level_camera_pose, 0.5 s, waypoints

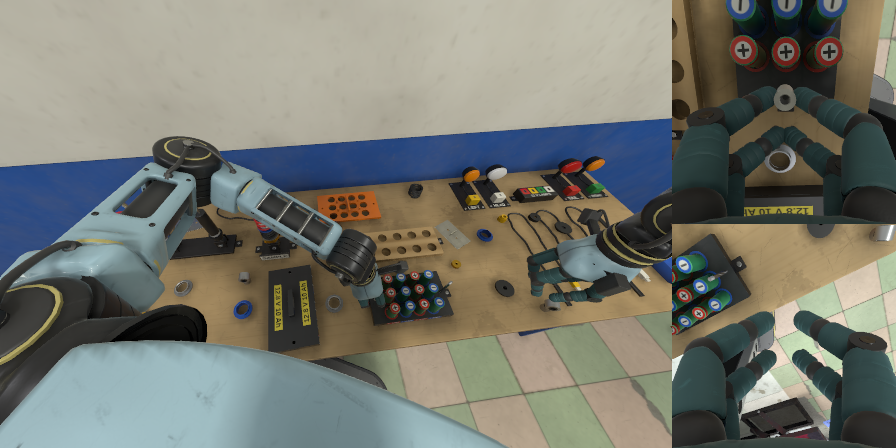R 392 407 151, 0 100 0, 94 0 -33, 14, tips 18 -15 131, 19 15 131, -19 15 131, -19 -14 131. L 88 547 188, 28 96 5, 12 2 -99, 9, tips 19 13 131, 19 -12 131, -19 -5 130, -19 6 130. Base. Camera 1447, 0 81 58, 100 0 0
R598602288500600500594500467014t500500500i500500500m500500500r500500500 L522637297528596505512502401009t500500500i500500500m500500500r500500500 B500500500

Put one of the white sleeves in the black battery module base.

R598602288500600500594500467015i500501500 L522649297528596505512502401000t500490497i500516493m500511494r500489494
